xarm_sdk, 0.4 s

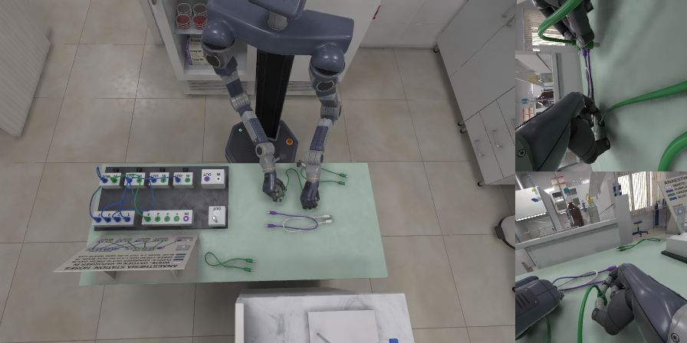R 497 187 767, 33 75 -58, 94 -26 20, 3, tips 19 33 106, 18 57 109, 6 45 62, -10 43 56, -22 42 51. L 493 338 743, 37 63 -68, -86 50 0, 3, tips 18 -33 106, 19 -58 108, 7 -44 67, -10 -42 60, -21 -41 54. Base. Camera 857 102 1963, -36 -5 -93, -24 97 4
right.set_servo_cartesian([496.7, 187.4, 766.5, 161.1, -52.4, 89.5])
right.set_gripper_position(24)
right.move_thumb(18.6, 33.5, 106.4)
right.move_index(18.4, 56.9, 108.7)
right.move_middle(6.4, 45.4, 62.3)
right.move_ring(-10.0, 43.2, 56.0)
right.move_little(-22.0, 42.1, 51.0)
left.set_servo_cartesian([492.5, 337.8, 742.6, -180.0, 47.0, -120.2])
left.set_gripper_position(28)
left.move_thumb(17.6, -32.7, 106.0)
left.move_index(18.8, -57.9, 107.7)
left.move_middle(6.5, -43.8, 67.3)
left.move_ring(-10.0, -41.8, 60.0)
left.move_little(-21.4, -40.7, 54.3)
base.move(0.0, 0.0, 0.0)

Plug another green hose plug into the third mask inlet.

right.set_servo_cartesian([496.8, 187.3, 766.1, 161.1, -52.4, 89.5])
right.set_gripper_position(0)
right.move_thumb(17.6, 50.5, 97.5)
right.move_index(22.3, 39.1, 96.6)
right.move_middle(6.4, 45.4, 62.2)
right.move_ring(-10.1, 43.5, 55.9)
right.move_little(-21.6, 42.1, 50.9)
left.set_servo_cartesian([491.8, 337.6, 743.3, -180.1, 46.9, -120.3])
left.set_gripper_position(0)
left.move_thumb(19.5, -47.0, 99.2)
left.move_index(21.4, -42.9, 98.5)
left.move_middle(6.5, -43.8, 64.3)
left.move_ring(-10.0, -42.3, 56.6)
left.move_little(-21.4, -40.7, 53.3)
base.move(-0.1, 0.0, 0.0)
